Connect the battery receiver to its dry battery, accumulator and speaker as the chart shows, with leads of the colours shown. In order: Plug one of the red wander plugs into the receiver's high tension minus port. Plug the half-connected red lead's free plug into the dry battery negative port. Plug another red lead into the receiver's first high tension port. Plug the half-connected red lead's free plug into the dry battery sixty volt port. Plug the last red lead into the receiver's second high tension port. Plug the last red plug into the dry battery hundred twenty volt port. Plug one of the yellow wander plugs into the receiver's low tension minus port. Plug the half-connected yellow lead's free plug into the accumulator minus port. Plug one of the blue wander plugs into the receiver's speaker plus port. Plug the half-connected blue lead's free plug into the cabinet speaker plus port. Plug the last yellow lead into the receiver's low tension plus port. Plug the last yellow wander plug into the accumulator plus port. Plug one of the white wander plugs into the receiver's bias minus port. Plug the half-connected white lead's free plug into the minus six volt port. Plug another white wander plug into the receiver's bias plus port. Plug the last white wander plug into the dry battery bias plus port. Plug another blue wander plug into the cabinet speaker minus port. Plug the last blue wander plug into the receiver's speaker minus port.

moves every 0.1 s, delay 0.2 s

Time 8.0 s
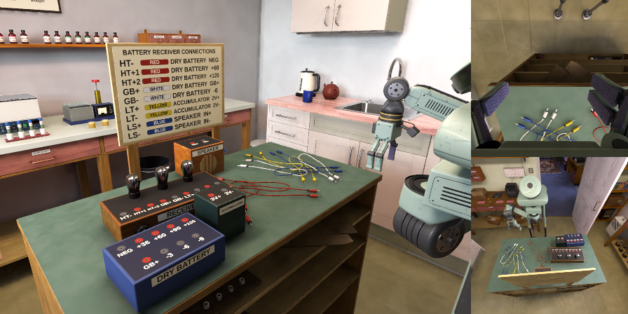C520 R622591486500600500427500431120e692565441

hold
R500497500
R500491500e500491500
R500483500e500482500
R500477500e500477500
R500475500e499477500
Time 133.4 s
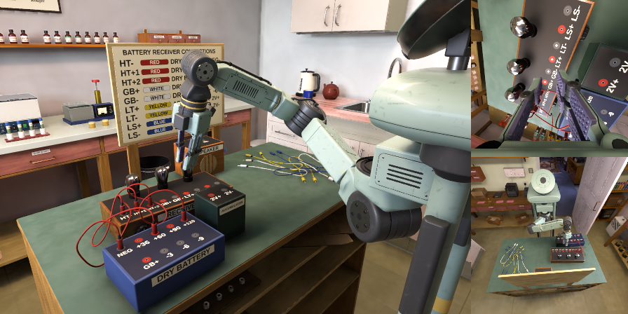C520 R468570442480597515581525447025e552549472

hold
B500498500
B501495500
B502491500
B503487500
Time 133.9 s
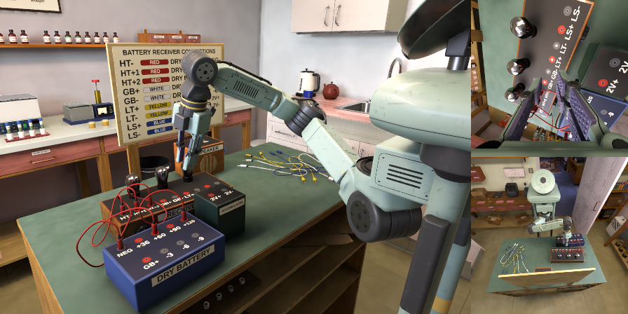C520 R468570443480597515581525447025e553549473

B504483500
B504479500
B505477500
B506474500
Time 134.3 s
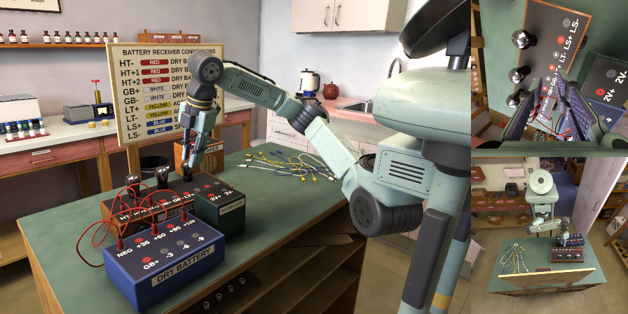C520 R473570450480597515581525447025e557549479

B506470500
B507468500
B507466500
B508463500
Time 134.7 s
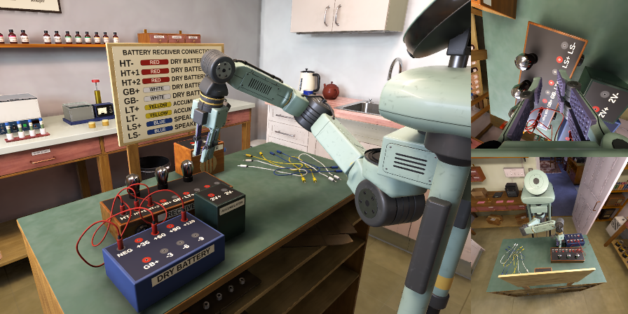C520 R481570461480597515581525447025e564549490

B508462500
B509459500
B509458500
B509457501
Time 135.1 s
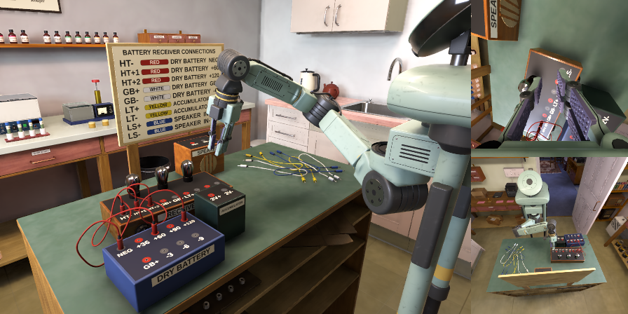C520 R490570474480597515581525447025e574549504

B509456501
B509456500
B509456500
B509457500
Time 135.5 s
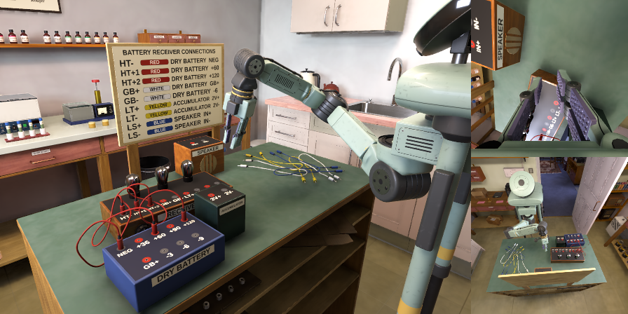C520 R502570492480597515581525447025e585549520

B509458500
B509458500
B509459500
B509460500
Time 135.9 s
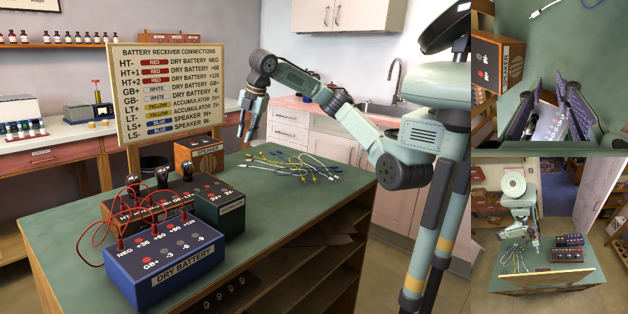C520 R512570506480597515581525447025e596549536

B508463500
B507465500
B507467500
B507470500
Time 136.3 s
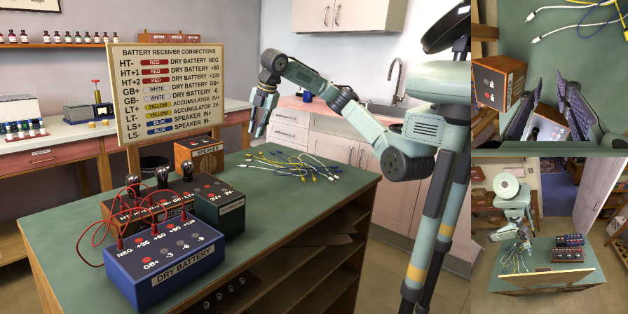C520 R523570521480597515581525447025e606549550

B506473500
B505475500
B504479500
B504482500
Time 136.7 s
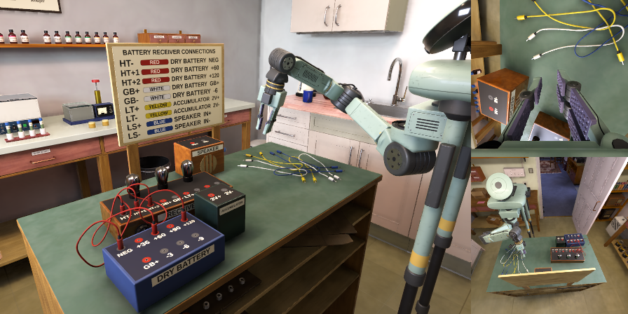C520 R529570530480597515581525447025e613549561

B503486500
B502490500
B501494500
hold
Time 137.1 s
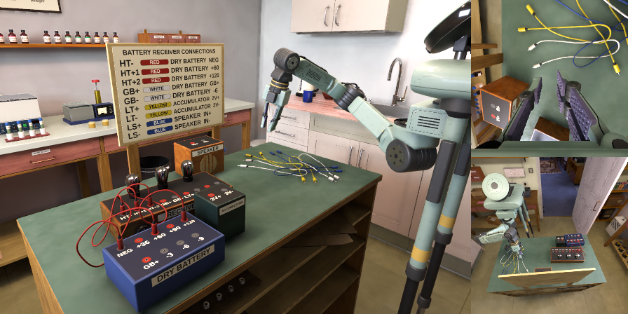C520 R533570536480597515581525447025e617549566

hold
hold
hold
hold
